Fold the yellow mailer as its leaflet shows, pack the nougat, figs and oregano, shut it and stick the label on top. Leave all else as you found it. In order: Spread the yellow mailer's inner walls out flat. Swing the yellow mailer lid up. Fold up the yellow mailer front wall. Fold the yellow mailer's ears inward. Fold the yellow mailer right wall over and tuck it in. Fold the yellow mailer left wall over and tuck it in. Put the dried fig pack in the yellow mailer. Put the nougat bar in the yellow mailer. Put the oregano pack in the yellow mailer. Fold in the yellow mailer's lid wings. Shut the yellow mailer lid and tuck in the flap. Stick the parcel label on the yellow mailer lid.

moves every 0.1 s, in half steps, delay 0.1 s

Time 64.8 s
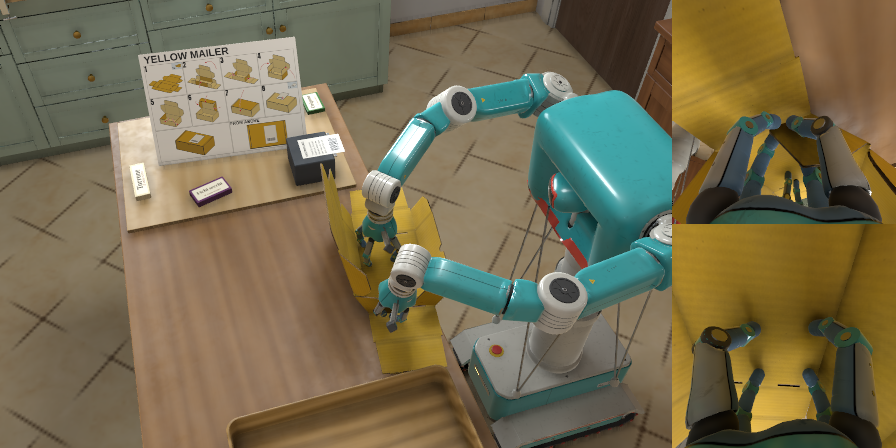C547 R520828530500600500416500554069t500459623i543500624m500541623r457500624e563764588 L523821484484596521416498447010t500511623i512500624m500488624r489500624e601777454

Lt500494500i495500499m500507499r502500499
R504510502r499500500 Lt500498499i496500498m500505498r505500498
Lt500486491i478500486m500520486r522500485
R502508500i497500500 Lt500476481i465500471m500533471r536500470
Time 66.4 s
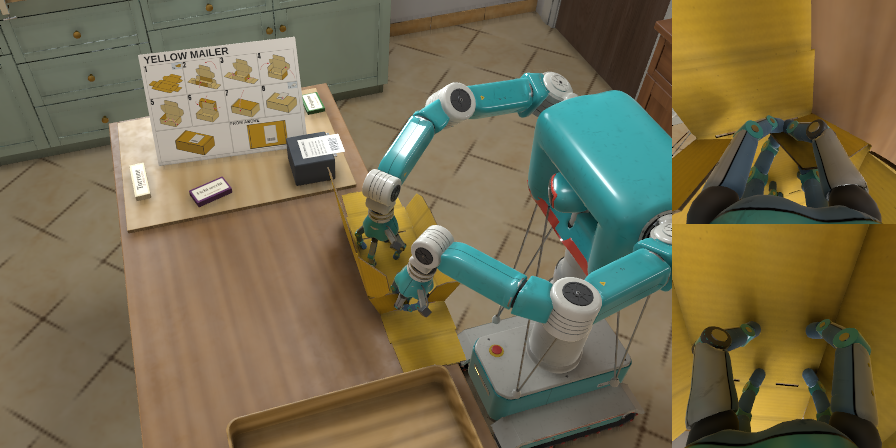C547 R521828531501600495408503540070t500459623i540500623m500541623r459500623e562762593 L531822489476597501444487418000t500506622i508500623m500493623r492500623e605772449

R500498504478500495500r499500501 L503508516488470507500
R500498504478500493500 L501508518488470507500
R500498502482498493500 L501508516488472507500
R500500500488498497500r498500501 L501508512492474507500
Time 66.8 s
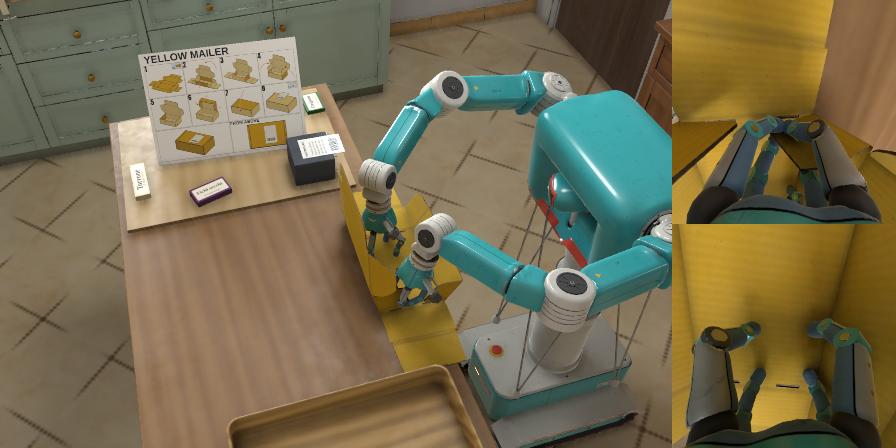C547 R520827531506598480409513539070t500459623i541500623m500542624r460500623e559761601 L531824493471595487464477410000t500506622i508500623m500493623r493500623e602771454

L501508510496478504500
L501508510498478504500
R502504500500500500500 L499510510500478504500
L499510508500478504500
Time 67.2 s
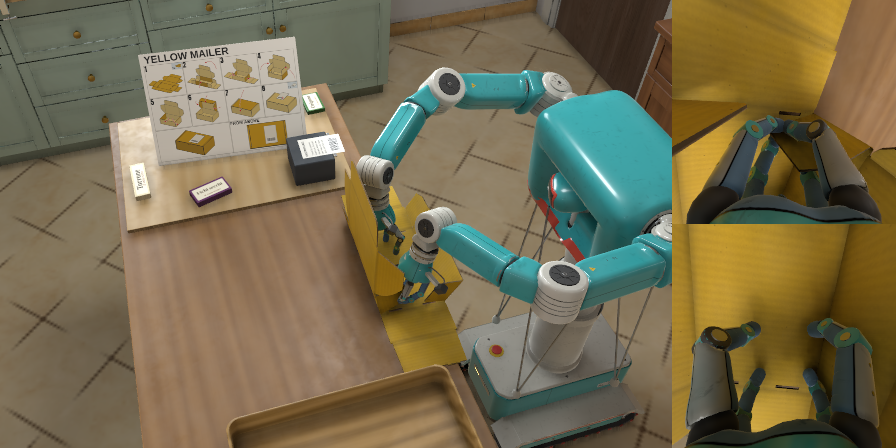C547 R520826531507597477409515538070t500459623i541500623m500542624r459500623e558761602 L531825495469593480479473406000t500506622i508500623m500493623r493500623e601771456

Rr498500500 L501510508498480504500
Rr497500500 L500514504
L502518500t500475479r538500462
R500502498m500500499 L504520498
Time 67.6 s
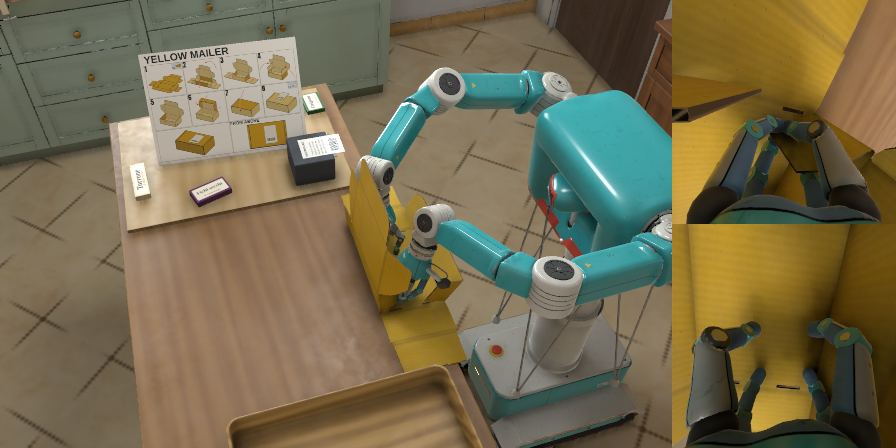C547 R521826532506597477409515538070t500459623i541500623m500542624r460500623e558761603 L530826496468591475493471405000t500506622i508500623m500493623r493500623e599772459

Rr496500501 L502522498
L502520498
Rr496500501
Rm500502500
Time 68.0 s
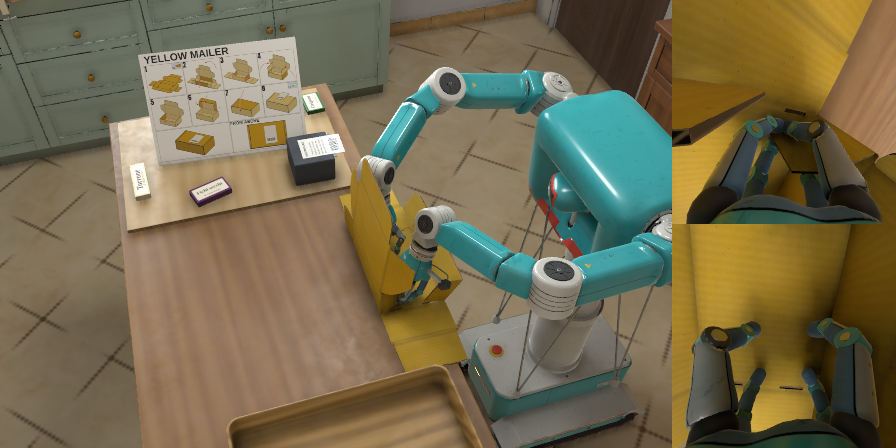C547 R521826531506597477409515538068t500459623i541500623m500540623r459500623e558761603 L530827496467591475493471405000t500506622i508500623m500493623r493500623e599772459

Rm500503500r495500501 L502518498502500494500
R500494500t500505500i495500500m500496500r503500500
R504468504r504500500
R509442511498502504500t500505500i495500500m500495500r505500500 L502514498502500494500m499537461
R516434523495508520500t500504500i496500500m500496500r505500500 L500512496505500490500
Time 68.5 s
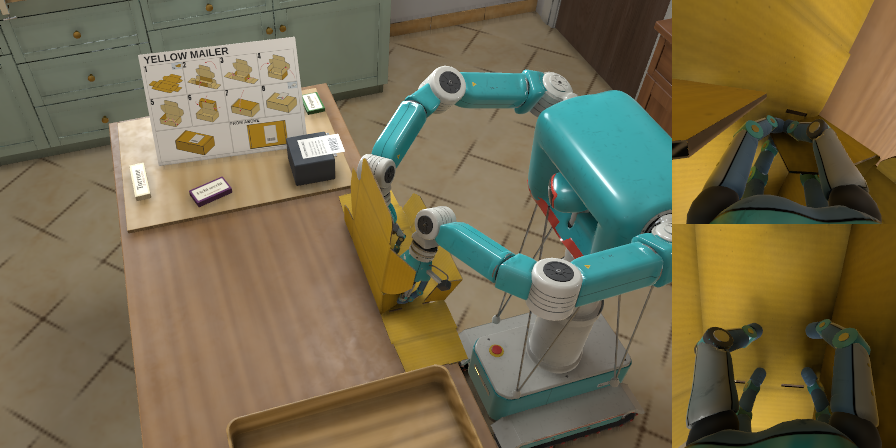C547 R521822532506597477409515538061t500463623i538500623m500537623r462500623e559757605 L531828496467591475493471404000t500506622i507500623m500493623r493500623e599772459

R522438533492512535500t500505499i492500499m500492499r508500499e527404568 L500512496507500487500
R524440536491516541500t500501500i499500500m500499500r501500500 L500512498507500486500
R522440537489516545500i500500501r501500500 L502512498509500485500
R518444535491514545500t500499501i502500501 L502512498509502483500
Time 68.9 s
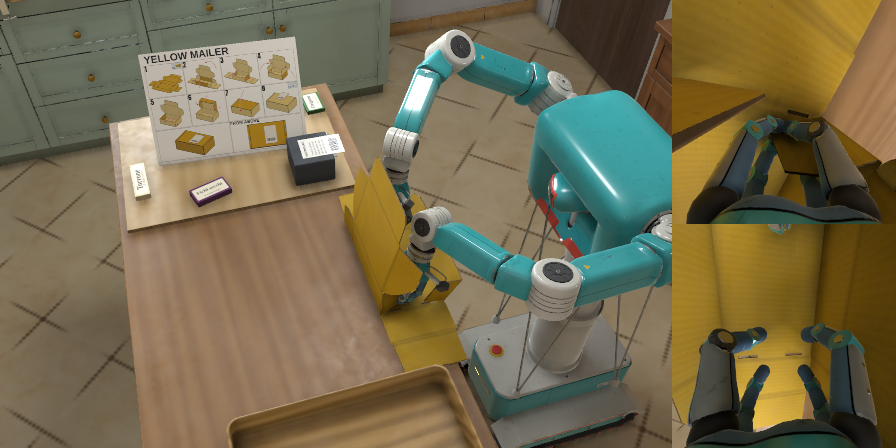C547 R525808539477593472412493547053t500466623i533500623m500533623r467500623e568735620 L530828496473594479492476403000t500506622i507500623m500493623r493500623e599773459

R510448529497514544500r499500500 L502512498509502483500
R495454518505514546500 L502514498509500483500
R483458511511512547500e538462473 L502514498509500483500
R475458510513510547500e515486481 L502514498511502483500
